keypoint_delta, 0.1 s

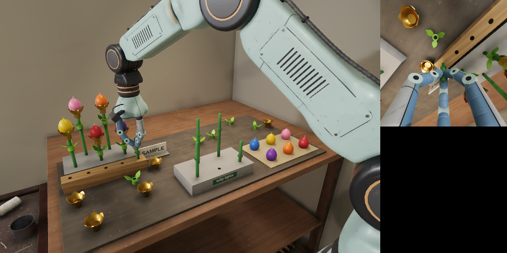R -175 341 653, 0 100 0, -70 0 72, 4, tips 0 -11 146, 8 4 147, -9 5 146. Base. Camera 452, -1 41 91, 100 2 0

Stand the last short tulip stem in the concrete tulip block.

R502463499496500503503500497t500510494i487493491m513492491 B500500500
